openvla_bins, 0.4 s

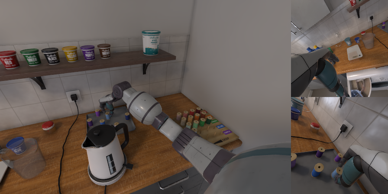R -259 107 923, -9 82 56, -84 -36 40, 19, tips 22 31 153, 23 85 155, 8 54 92. L -604 297 98, 0 85 52, 64 40 -66, 119, tips 21 14 152, 30 -130 154, 6 -130 154. Base. Head -39 32. Camera 631, 0 -85 -52

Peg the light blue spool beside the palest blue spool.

128 130 129 128 128 128 37 127 129 128 128 126 128 128 128 128 128 128 128 128 128 128 255 128 128 128 128 128 128 128 128 128 128 128 128 128 128
